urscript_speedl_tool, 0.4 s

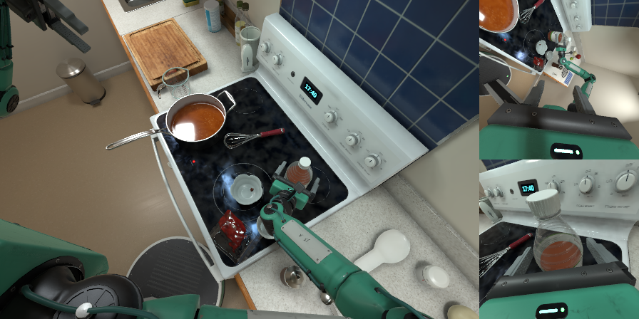R 177 704 303, 48 35 80, 86 1 -52, 110. L -346 297 449, 70 59 -40, 53 -80 -28, 60. Camera 823, -3 89 45, 100 3 0

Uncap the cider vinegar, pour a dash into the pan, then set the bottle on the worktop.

speedl(in_tool([0.000, 0.000, 0.000, 0.00, 0.00, 0.00]), a=5) # right
rq_move(96) # right
speedl(in_tool([0.001, -0.001, -0.002, -0.01, 0.00, 0.00]), a=5) # left
rq_move(117) # left
